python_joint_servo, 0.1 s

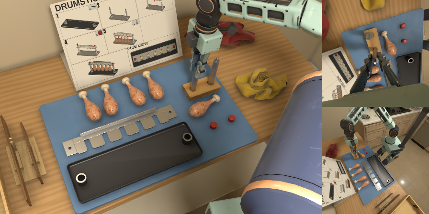R joints 36 49 73 95 -48 74 -58, 528 95 144, -1 0 -100, -97 -25 0, 19. Torso joints 338. Base. Camera -194 403 1037, 55 -15 -82, -18 -98 6
arm.servo_j([0.624, 0.852, 1.266, 1.659, -0.839, 1.286, -1.016])
arm.gripper.move(0.019)
torso.move(0.338)
base.move(0.000, 0.000, 0.000)

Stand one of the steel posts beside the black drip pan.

arm.servo_j([0.637, 0.812, 1.297, 1.637, -0.798, 1.329, -1.033])
arm.gripper.move(0.000)
